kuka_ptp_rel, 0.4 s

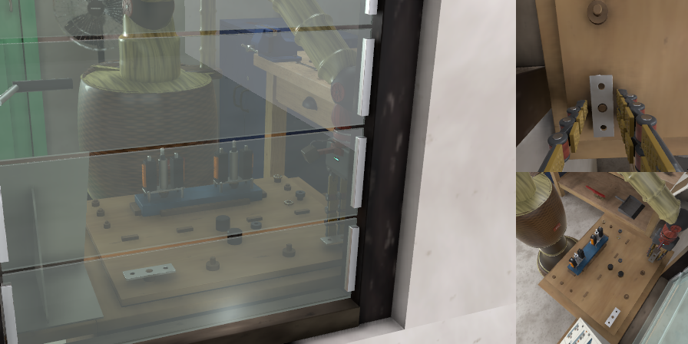R joints -10 52 24 52 0 52 -76, 784 132 43, 0 0 -100, -100 7 0, 39. Torso joints 257. Base. Camera 1772 -566 596, -83 43 -34, 45 89 2

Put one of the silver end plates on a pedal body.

PTP_REL {A1 -0.06, A2 0.15, A3 -0.08, A4 -0.14, A5 -0.08, A6 0.17, A7 0.10}
GRIP(0.2)
